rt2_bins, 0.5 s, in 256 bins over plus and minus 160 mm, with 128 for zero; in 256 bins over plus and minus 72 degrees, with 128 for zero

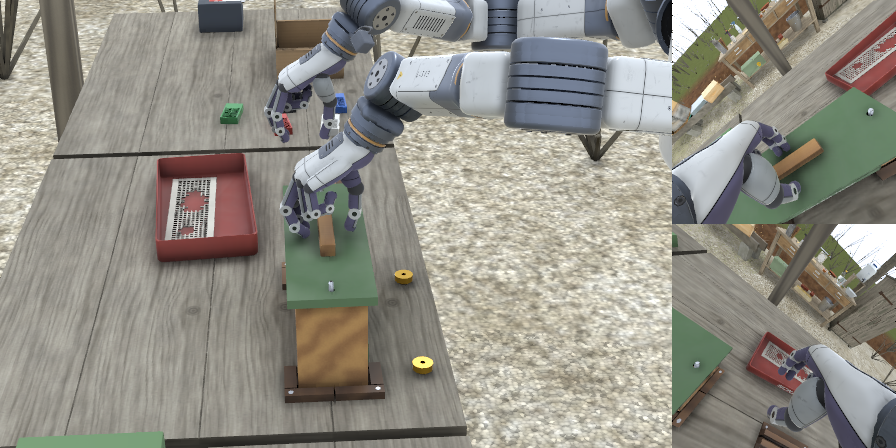R 628 -268 191, 0 0 -100, 100 -2 0, 46, tips 15 16 125, 23 77 125, 6 77 125, -10 40 66, -21 39 60. L 609 3 166, -5 -1 -100, -100 3 5, 46, tips 15 -16 124, 24 -77 125, 6 -77 125, -10 -40 66, -21 -39 59. Base. Camera 679 1350 850, -5 -89 -45, -100 7 -1

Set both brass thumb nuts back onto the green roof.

0 74 169 129 128 128 134 132 128 128 128 128 128 128 128 128 128 128 128 128 128 128 128 93 151 156 128 128 128 133 128 128 128 128 128 128 128 128 128 128 128 128 128 128 128 128 128 128
